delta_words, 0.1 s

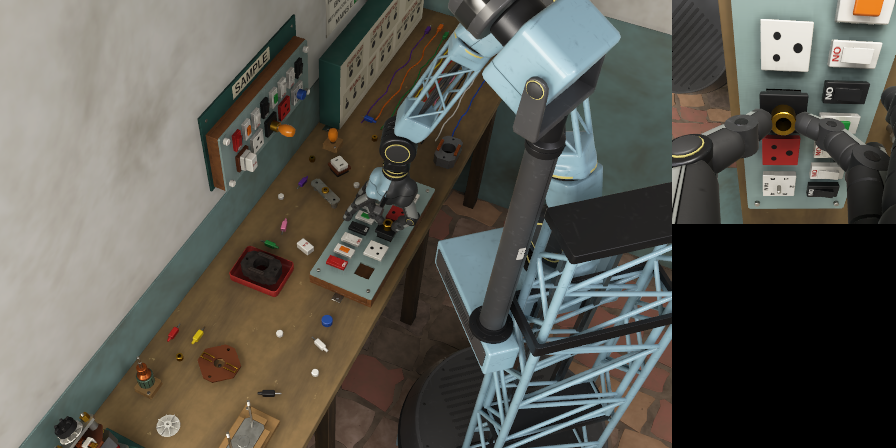R 137 1460 1218, -3 100 1, -89 -3 46, 18, tips 0 -22 174, 30 95 176, 0 19 177, -30 95 176. Camera 2347, 1 77 64, 100 -1 0

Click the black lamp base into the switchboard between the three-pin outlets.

R down 14 tipaway 0 close 15t500521491i500500500m500468484r500500500
